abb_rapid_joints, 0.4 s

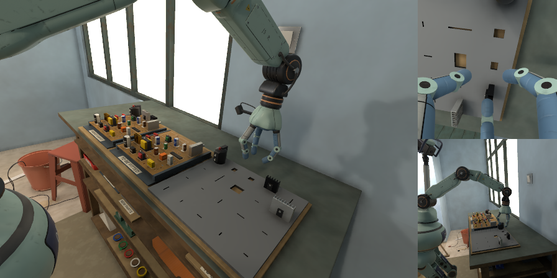R joints 16 49 67 1 64 8, 566 -165 912, -13 2 -99, 90 -41 -12, 48, tips 0 -33 147, 28 16 147, -28 16 147. Torso joints 291. Base. Camera 64 -404 1197, 69 59 -42, 68 -73 9
MoveAbsJ [15.5,49.1,67.4,0.9,64.3,8.3], vmax, fine, tool0;
g_MoveTo 48.3;
Set_thumb [0.0,-32.7,146.8];
Set_index [27.6,16.0,146.8];
Set_middle [-27.5,15.9,146.6];
Set_torso [291.5];
Set_base [0.0,0.0,0.0];

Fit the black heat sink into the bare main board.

MoveAbsJ [19.9,59.3,52.2,-1.0,70.3,-18.1], vmax, fine, tool0;
g_MoveTo 48.8;
Set_thumb [0.0,-33.2,146.5];
Set_index [28.7,16.4,146.6];
Set_middle [-27.8,15.9,146.6];
Set_base [-0.2,-0.1,0.0];
